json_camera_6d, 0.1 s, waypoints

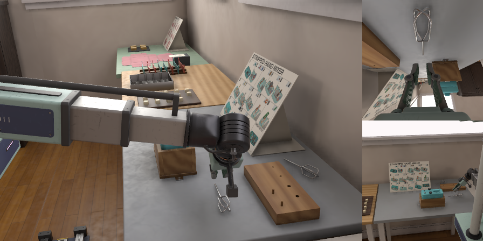R 103 140 975, -4 49 87, -99 9 -10, 19. Base. Camera 562, -5 -93 -36
{"arm": {"position": [0.103, 0.140, 0.975], "rotation": [0.129, 0.868, -0.479, -0.991, 0.094, -0.096], "gripper": 0.019}, "base": [0.000, 0.000, 0.000]}

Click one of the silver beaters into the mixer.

{"arm": {"position": [0.107, 0.171, 0.982], "rotation": [0.127, 0.880, -0.457, -0.991, 0.096, -0.091], "gripper": 0.019}, "base": [0.000, 0.000, 0.000]}
